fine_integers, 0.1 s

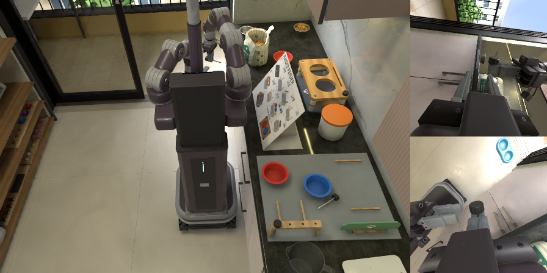R 523 -70 27, -1 0 -100, 89 -46 -1, 5. L 463 -42 -14, 87 -49 0, -4 -6 100, 36. Base. Camera -1129 -33 1260, 64 1 -77, -3 -100 -4
52262,-7024,2702,-26866,-16273,141,467,46324,-4173,-1419,14468,7737,8791,3634,0,0,0

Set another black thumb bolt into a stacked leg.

53725,-4666,-213,-27027,-16013,-63,0,46336,-4165,-1422,14466,7721,8795,3634,-5,1,0
